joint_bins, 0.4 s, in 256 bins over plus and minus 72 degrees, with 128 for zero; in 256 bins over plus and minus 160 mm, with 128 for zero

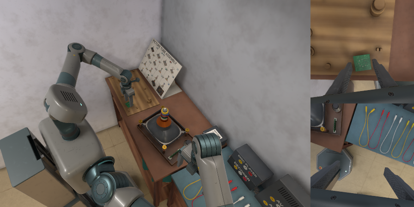R joints 122 76 -80 129 -55 116 -118, 348 -399 379, 0 0 -100, 0 -100 0, 128. L joints 101 59 -121 118 85 -69 56, 507 340 48, 0 0 -100, -5 -100 0, 59. Torso joints 634. Base. Camera 54 -508 1144, 42 50 -76, 78 -63 2

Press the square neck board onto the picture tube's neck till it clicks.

128 128 128 128 128 128 128 255 125 127 127 127 125 130 129 118 128 128 128 128
